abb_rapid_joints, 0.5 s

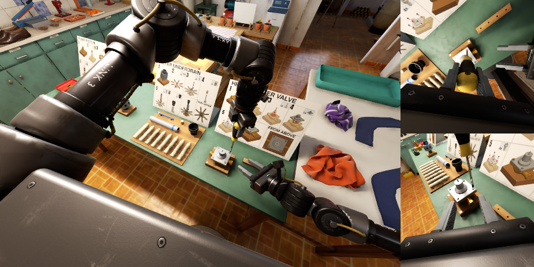R joints 43 45 -92 123 11 -31 -131, 449 -65 132, 55 72 -43, 79 -61 0, 46. L joints 106 -2 -113 85 -67 18 -61, 529 6 237, 0 -1 -100, -84 -54 0, 33. Torso joints 816. Base. Camera 122 24 705, 58 20 -79, 32 -95 0
T_ROB_R: MoveAbsJ [43.0,45.4,-92.4,123.0,10.5,-31.0,-131.0], vmax, fine, tool0;
T_ROB_R: g_MoveTo 46.4;
T_ROB_L: MoveAbsJ [106.0,-2.1,-113.3,84.5,-67.3,18.1,-60.5], vmax, fine, tool0;
T_ROB_L: g_MoveTo 32.7;
Set_torso [816.2];
Set_base [0.0,0.0,0.0];

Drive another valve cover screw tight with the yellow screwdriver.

T_ROB_R: MoveAbsJ [43.0,45.4,-92.4,122.9,10.5,-31.0,-131.0], vmax, fine, tool0;
T_ROB_L: MoveAbsJ [104.4,-1.4,-110.6,83.9,-70.6,16.3,6.8], vmax, fine, tool0;
T_ROB_L: g_MoveTo 0.2;
